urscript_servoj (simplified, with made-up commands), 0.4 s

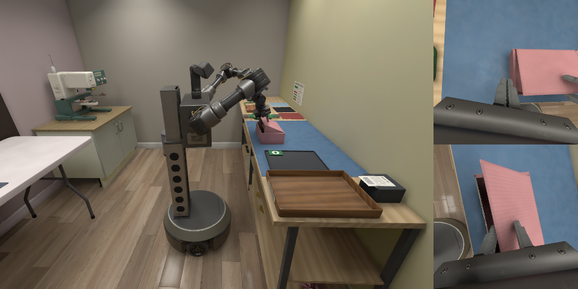R joints 127 0 -113 102 -47 6 -72, 530 75 136, 36 31 -88, 93 -8 35, 36. L joints 134 40 -116 114 -65 10 -33, 557 251 185, 41 -13 -90, -30 -95 0, 2. Torso joints 588. Base. Camera 100 -1305 615, 5 90 -42, 100 -6 -2
right: servoj([2.2083, 0.0004, -1.9690, 1.7771, -0.8189, 0.0968, -1.2508])
right: rq_move(172)
left: servoj([2.3312, 0.6915, -2.0271, 1.9863, -1.1276, 0.1793, -0.5730])
left: rq_move(251)
set_torso([0.588])
set_base([0.000, 0.000, 0.0000])

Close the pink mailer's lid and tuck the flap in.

right: servoj([2.1876, -0.0021, -1.9551, 1.8287, -0.8217, 0.0799, -1.2014])
right: rq_move(89)
left: servoj([2.3170, 0.6522, -2.0401, 1.8779, -1.1518, 0.2917, -0.6737])
left: rq_move(241)
set_base([0.000, 0.000, -0.0001])
